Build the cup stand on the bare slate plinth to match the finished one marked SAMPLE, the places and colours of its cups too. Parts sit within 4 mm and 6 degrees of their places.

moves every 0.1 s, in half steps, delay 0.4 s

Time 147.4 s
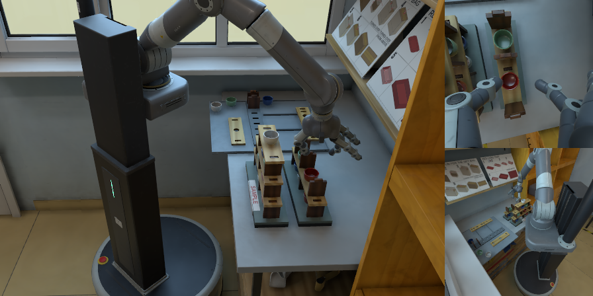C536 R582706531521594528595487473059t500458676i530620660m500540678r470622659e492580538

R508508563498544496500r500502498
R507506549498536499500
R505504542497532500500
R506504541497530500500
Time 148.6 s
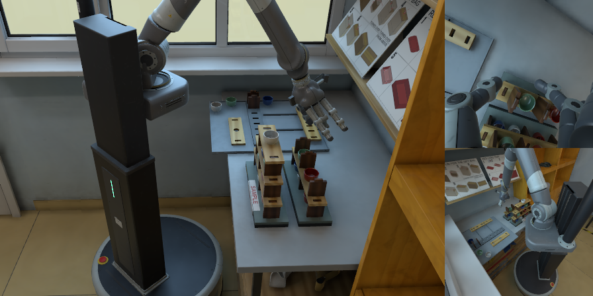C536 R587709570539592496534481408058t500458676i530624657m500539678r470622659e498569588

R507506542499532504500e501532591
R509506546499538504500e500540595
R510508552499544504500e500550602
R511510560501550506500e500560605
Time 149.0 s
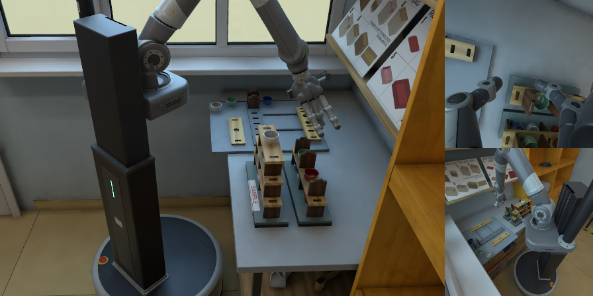C536 R588710578536593487513482403058t500458676i530624657m500539678r470622659e499574607

R511510566503554505500e502570597
R513512567505554507500e506570579
R513512567505554507500e512568558
R514512565508556506500e517564542
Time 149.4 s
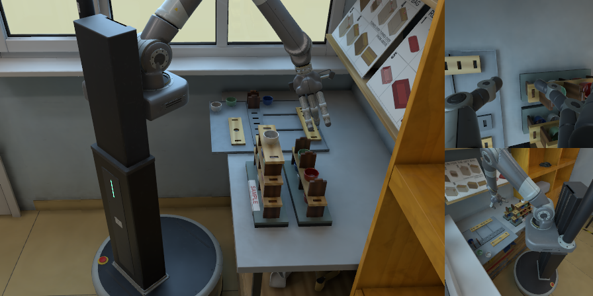C536 R590712588527594478483482403058t500458676i530624657m500539678r470622659e499584629

R514514565511556506500e522558528
R513516567512554504500
R512522568514554501500
R512532571516554500500
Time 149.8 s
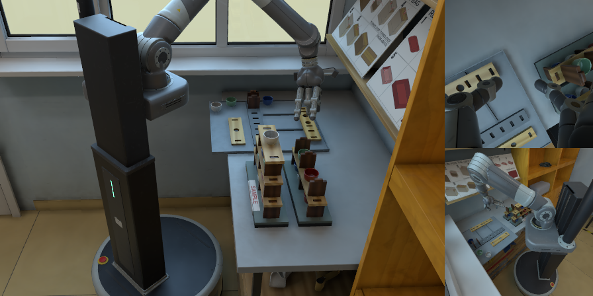C536 R592714603512596473444484419058t500458676i530624657m500539678r470622659e502599643

R514544572517552498500
R514562575518552497500
R514574572519548495500
R511578563518538494500
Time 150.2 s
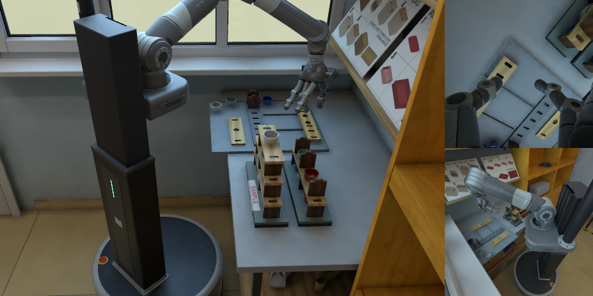C536 R595718619499598480415489449058t500458676i530624657m500539678r470622659e506611647

R508574550515528491500
R505560535511518493500
R504540521507510495500
R504518508504504495500
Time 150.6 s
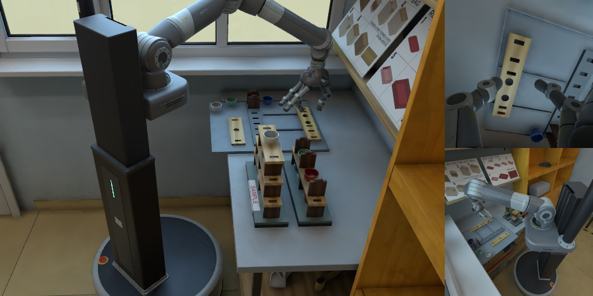C536 R597733636496600493401495484058t500458676i530624657m500539678r470622659e510624649

hold
hold
hold
R501512498
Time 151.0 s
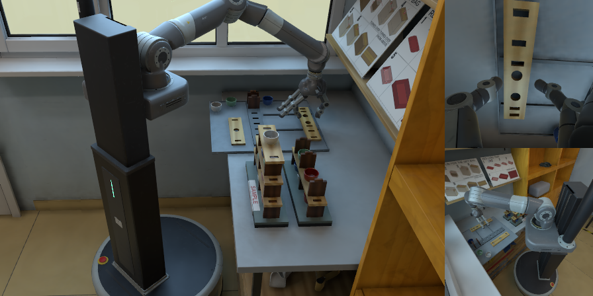C536 R598744643499600499400499497058t500458676i530624657m500539678r470622659e511630650

R501522498
R501526498502502501500
R503520500
R501516498
